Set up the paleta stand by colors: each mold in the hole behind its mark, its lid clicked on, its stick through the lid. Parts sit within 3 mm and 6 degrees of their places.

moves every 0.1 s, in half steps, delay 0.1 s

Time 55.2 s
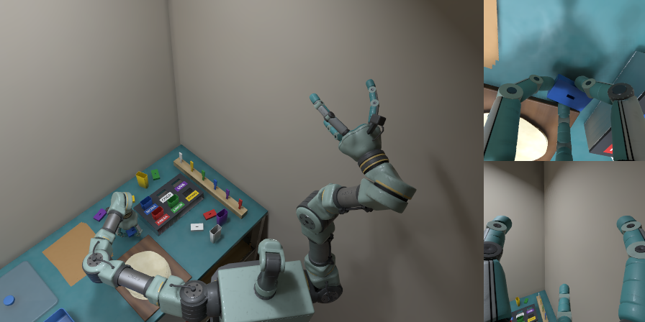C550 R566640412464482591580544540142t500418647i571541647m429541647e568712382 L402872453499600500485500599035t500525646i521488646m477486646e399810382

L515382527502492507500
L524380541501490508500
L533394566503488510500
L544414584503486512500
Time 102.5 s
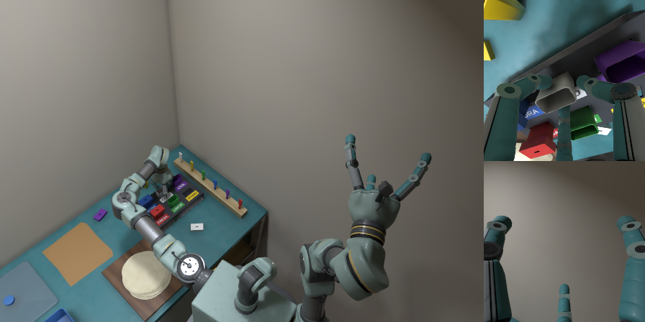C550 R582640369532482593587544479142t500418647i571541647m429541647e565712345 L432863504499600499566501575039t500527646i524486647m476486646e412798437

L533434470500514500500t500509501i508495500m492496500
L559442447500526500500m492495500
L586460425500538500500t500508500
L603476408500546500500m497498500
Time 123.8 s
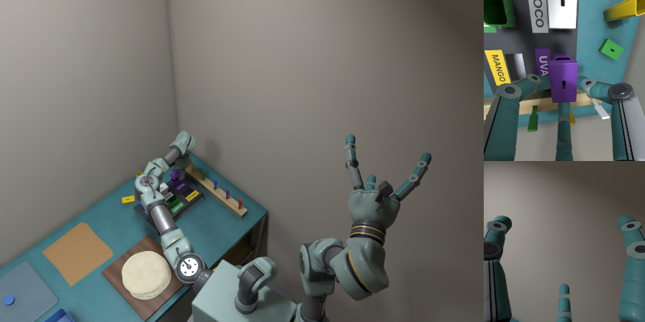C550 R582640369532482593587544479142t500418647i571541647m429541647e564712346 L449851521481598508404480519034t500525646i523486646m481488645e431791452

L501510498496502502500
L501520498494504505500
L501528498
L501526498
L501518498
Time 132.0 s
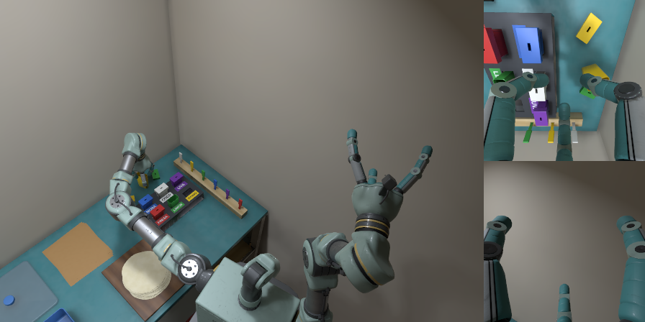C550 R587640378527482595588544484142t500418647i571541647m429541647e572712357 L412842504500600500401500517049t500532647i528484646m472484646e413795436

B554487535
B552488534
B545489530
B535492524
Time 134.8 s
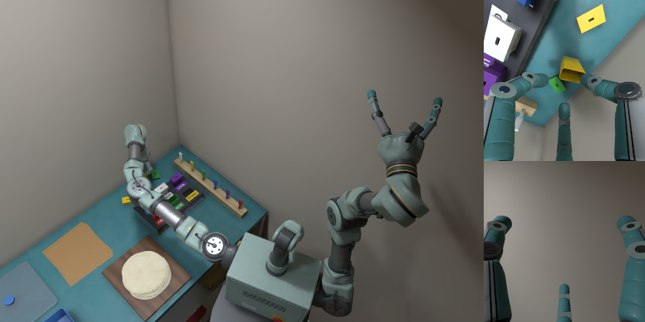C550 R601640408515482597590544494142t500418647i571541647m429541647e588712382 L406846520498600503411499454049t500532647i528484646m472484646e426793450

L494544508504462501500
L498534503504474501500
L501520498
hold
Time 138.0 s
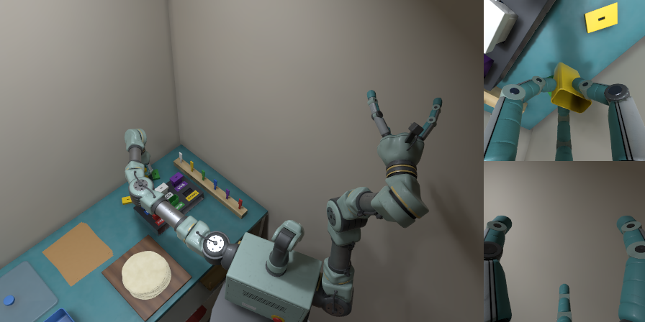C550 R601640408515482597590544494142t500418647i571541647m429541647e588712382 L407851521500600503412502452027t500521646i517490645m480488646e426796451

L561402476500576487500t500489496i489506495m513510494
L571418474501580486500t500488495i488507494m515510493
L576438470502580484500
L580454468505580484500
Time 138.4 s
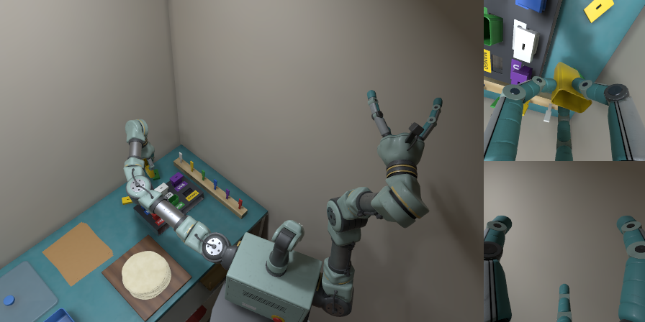C550 R601640408515482597590544494142t500418647i571541647m429541647e588712382 L416836518508600502401508490026t500520646i517490645m481488646e425791449

L581468467505580484500
L584478466508580483500
L586486467511580483500
L586492467512580481500
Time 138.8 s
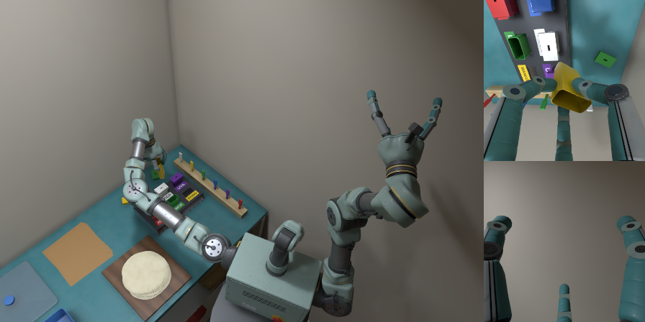C550 R601640408515482597590544494142t500418647i571541647m429541647e588712382 L430831513518598499409517538026t500520646i517490645m481488646e422792445

L584500466513580483500
L584510466515578481500
L580524468516576482500
L573538470516572482500
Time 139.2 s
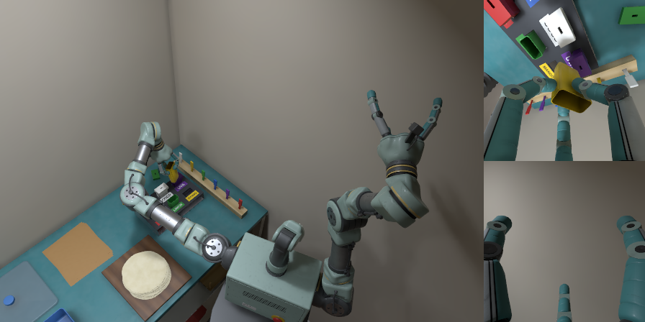C550 R601640408515482597590544494142t500418647i571541647m429541647e588712382 L444833508526596497435520574026t500520646i517490645m481488646e420794442

L561552476515564484500
L546560480514554485500i488506495m514511493
L531560486511540489500
L517550491509528492500
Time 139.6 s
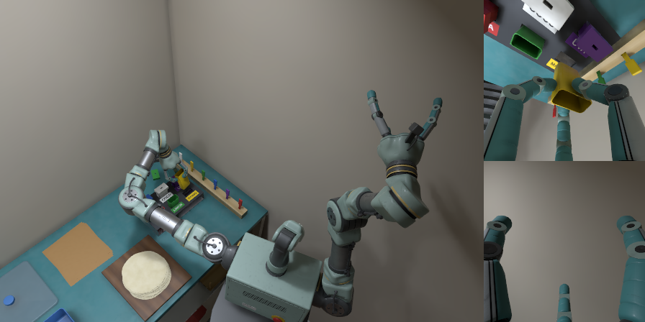C550 R601640408515482597590544494142t500418647i571541647m429541647e588712382 L452842505533594495464517591026t500520646i517490645m480488646e419797440

L508534493506516495500
hold
hold
hold
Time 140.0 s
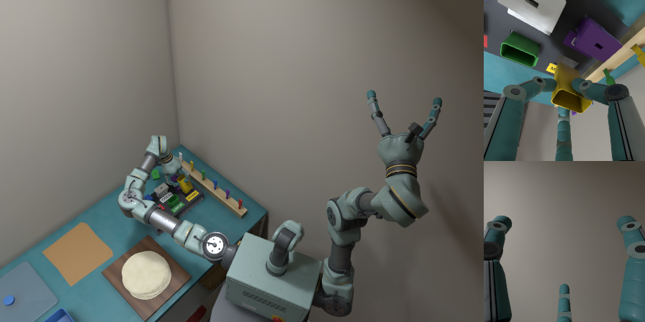C550 R601640408515482597590544494142t500418647i571541647m429541647e588712382 L453846505534594495470516594026t500520646i517490645m480488646e418798439

hold
L500506497502498497500
L498514496504496495500
L498522496
L498522496502498497500
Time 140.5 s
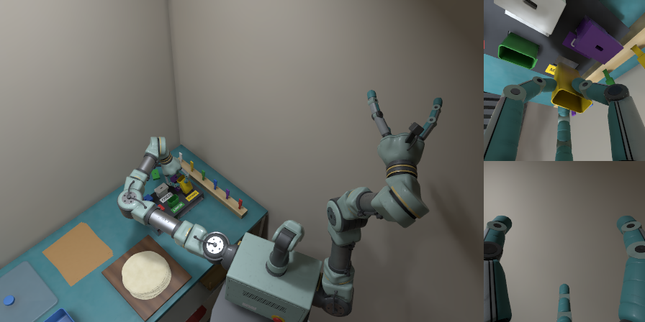C550 R601640408515482597590544494142t500418647i571541647m429541647e588712382 L453848505536593497470515594026t500520646i517490645m480488646e418798438

L500516497
L500510497
L497504498
L492500497
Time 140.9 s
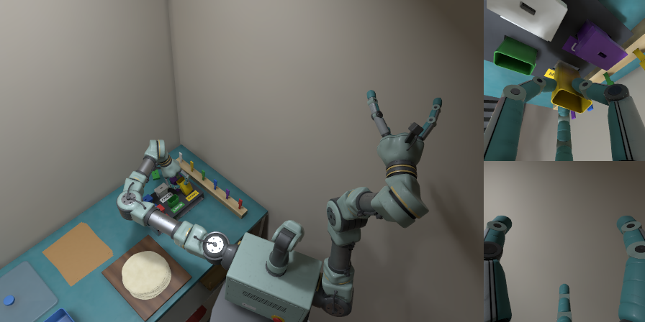C550 R601640408515482597590544494142t500418647i571541647m429541647e588712382 L453851505537593497469515594026t500520646i517490645m480488646e417799437

L495498496502500501500
L501498496502500507500
L512500494505500516500
L523504493508500526500i490506495m515511492
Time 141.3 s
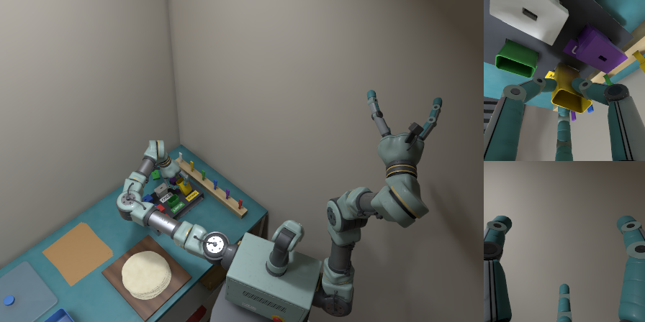C550 R601640408515482597590544494142t500418647i571541647m429541647e588712382 L452851505535594498469514594026t500520646i517490645m480488646e417799437

L532510492507500533500
L535518491509500537500
L532528492508500536500
L528536494507500530500
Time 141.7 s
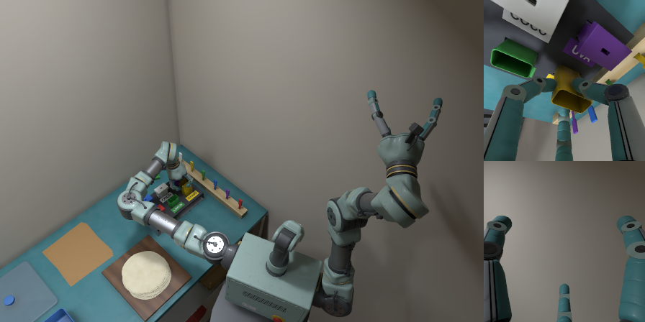C550 R601640408515482597590544494142t500418647i571541647m429541647e588712382 L456855504516599502467503594026t500520646i517490646m480488646e418798438

L519542495504500521500
L514542495503500512500
L506534495
L502524497
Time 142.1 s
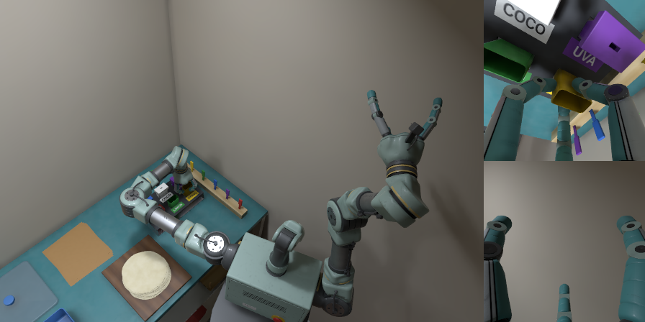C550 R601640408515482597590544494142t500418647i571541647m429541647e588712382 L458861504507600504467498595026t500520646i517490646m480488646e419799440

hold
hold
hold
hold
Lt500494498i495503498m508506497
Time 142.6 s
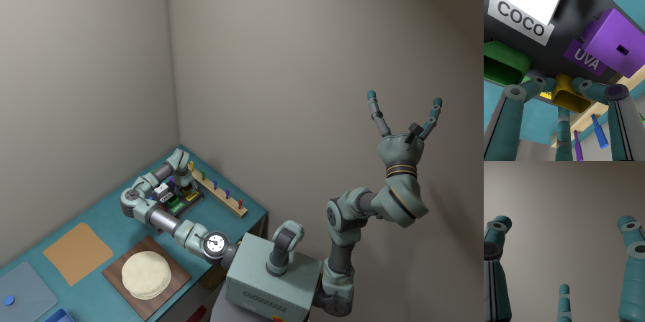C550 R601640408515482597590544494142t500418647i571541647m429541647e588712382 L458863504506600504467498594026t500520646i517490646m480488646e419799441

Lt500499500i499500500m501500500
Lt500502500i501499500m499499500
Lt500503500i502499500m498499500
Lt500504500i503498500m497499500
L501498496t500505500i504498500m496499500
Li504498501
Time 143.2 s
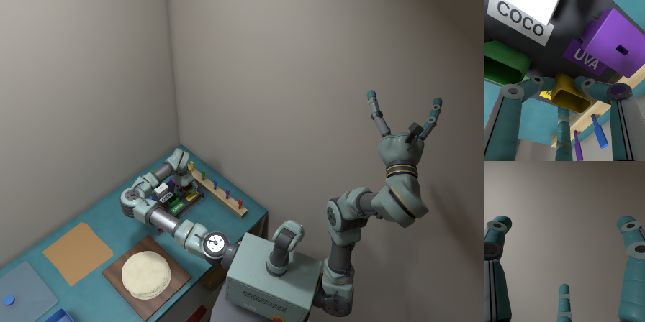C550 R601640408515482597590544494142t500418647i571541647m429541647e588712382 L458863504507600504467498595035t500526647i521488646m477486647e419799441

Lm499500500
hold
Li502500500
L501488498
L501476498
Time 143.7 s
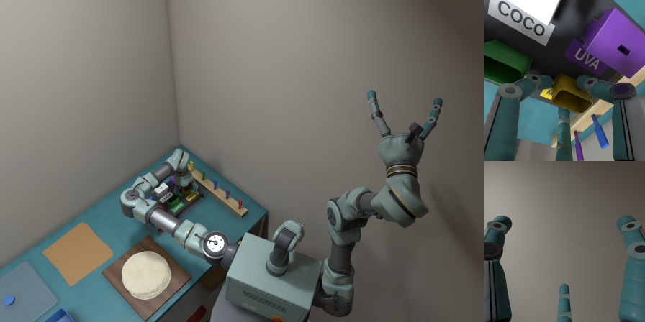C550 R601640408515482597590544494142t500418647i571541647m429541647e588712382 L458863503507600504467498595039t500528647i523487647m476486647e419799440

L498454499i501499500
L492434497500498500500
L470424497499492502500t500508500i507496500m493497500
L436426494499486502500t500509500i507496500m492496500
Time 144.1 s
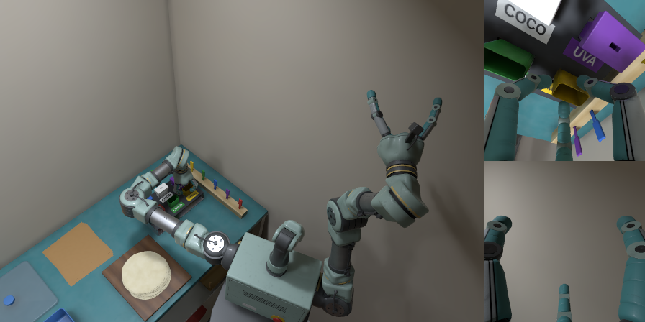C550 R601640408515482597590544494142t500418647i571541647m429541647e588712382 L458858504506600504467498594040t500528647i524486647m476486647e419798440

L399440493496478502500i506496500
L372458490496474502500i503498500
L355476489496472502500
L349488490496470505500
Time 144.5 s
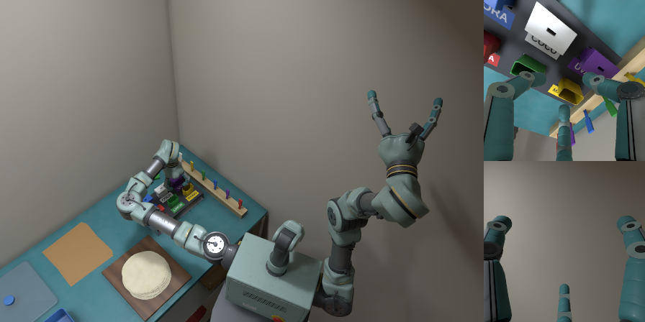C550 R601640408515482597590544494142t500418647i571541647m429541647e588712382 L445849503506600503458499591057t500536647i531482647m468482647e417798436

L346500490496470505500
L347508489496470505500
L350522488496470505500
L355538489496470505500
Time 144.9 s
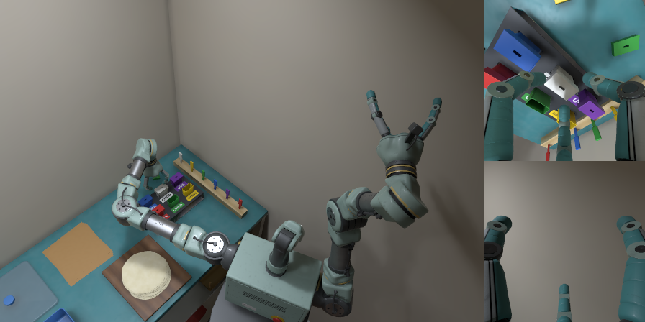C550 R601640408515482597590544494142t500418647i571541647m429541647e588712382 L421848502504600502444500583057t500537647i532482647m468482647e415799431

L366556490498472506500
L385574492498476506500
L412584493499480504500
L441584495499484504500
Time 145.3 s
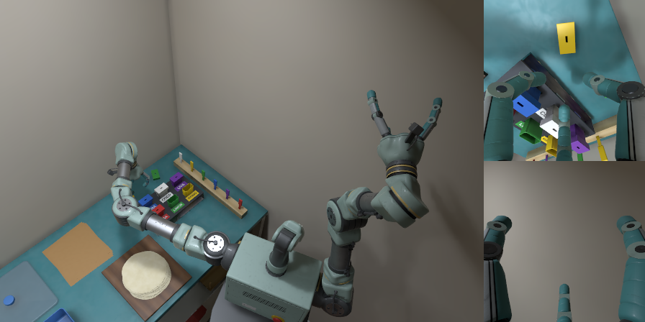C550 R601640408515482597590544494142t500418647i571541647m429541647e588712382 L398858500502600500431501573058t500537647i532482647m468482647e415800433

L465574493500488503500
L484556495500492503500
L494536495
L500518497
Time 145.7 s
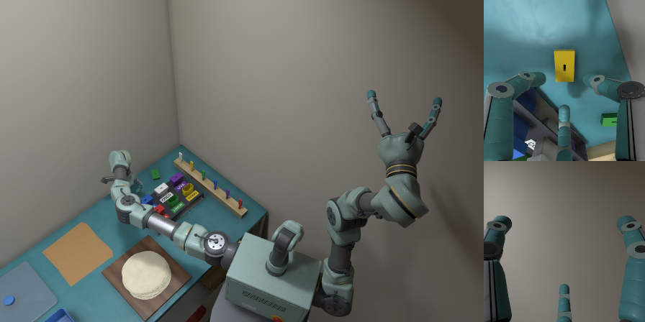C550 R601640408515482597590544494142t500418647i571541647m429541647e588712382 L391870500500600499427501568058t500537647i532482647m468482647e416801435

L500506497
hold
hold
hold
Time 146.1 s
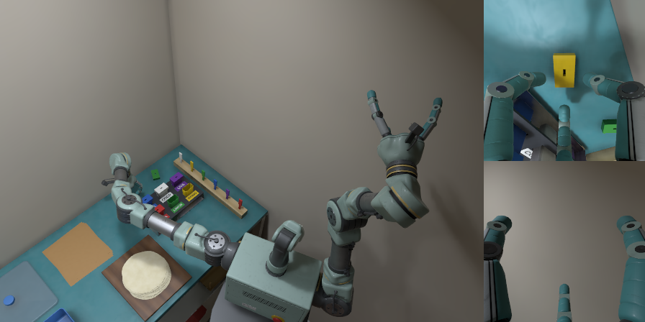C550 R601640408515482597590544494142t500418647i571541647m429541647e588712382 L391872500500600500427500568058t500537647i532482647m468482647e416801435

L502506497
L502518497
L502530497
L501538498
L501538498
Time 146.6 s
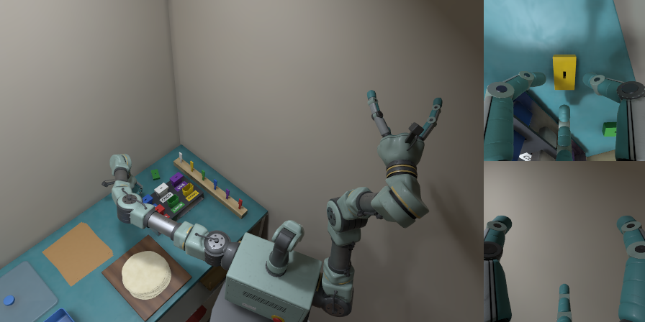C550 R601640408515482597590544494142t500418647i571541647m429541647e588712382 L391874500500600500427500568058t500537647i532482647m468482647e417801436

L502534497t500495500i496502500m504502500
L502524497i495503500m505503500
L501514496t500495500m505503500
Lt500495500i495503500m505503500
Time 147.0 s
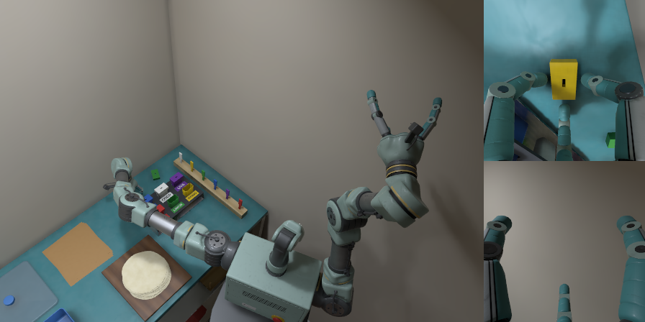C550 R601640408515482597590544494142t500418647i571541647m429541647e588712382 L391881500500600500427500568049t500532647i528484647m472484647e418802438

L502500497t500495500i495503500m505503500
Lt500495500m505503500
Lt500495500i495503500m505503500
Lt500500499i500501500m505503500
